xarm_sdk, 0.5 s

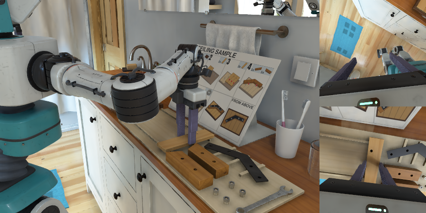R 238 -533 37, 0 -1 -100, -57 -82 1, 49. L 290 300 223, 0 0 -100, 0 -100 0, 128. Base. Camera -497 -796 439, 84 41 -36, 43 -90 -1
right.set_servo_cartesian([238.5, -532.8, 37.4, 179.7, -0.1, -34.5])
right.set_gripper_position(324)
left.set_servo_cartesian([290.2, 299.8, 222.8, 179.7, -0.1, 0.2])
left.set_gripper_position(850)
base.move(0.0, 0.0, 0.0)

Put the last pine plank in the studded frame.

right.set_servo_cartesian([256.3, -507.1, 98.5, 179.7, -0.1, -34.4])
right.set_gripper_position(259)
